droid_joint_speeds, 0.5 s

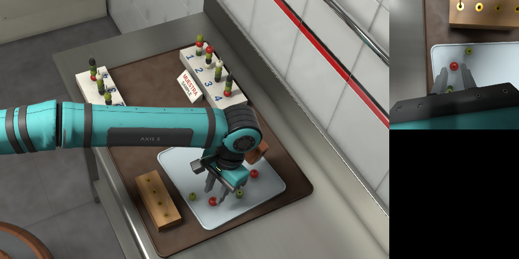R joints 34 13 86 -7 91 -34, 617 -411 56, -21 0 -98, 0 100 0, 30. Camera 109 -810 1132, 44 42 -79, 74 -67 5

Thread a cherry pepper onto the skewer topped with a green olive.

[0.00, 0.00, 0.00, 0.00, 0.00, 0.00, 0.73]
